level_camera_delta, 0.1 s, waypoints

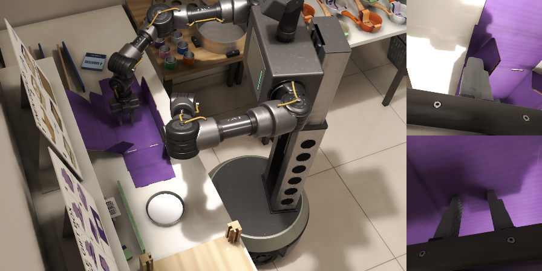R -210 1659 1342, 4 99 -13, 94 0 35, 37. L -34 1614 1202, -28 95 13, -90 -21 -39, 0. Base. Camera 1675, 5 79 61, 100 -6 0

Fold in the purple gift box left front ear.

R500517500500498500501 L456496518504501498500 B500500500
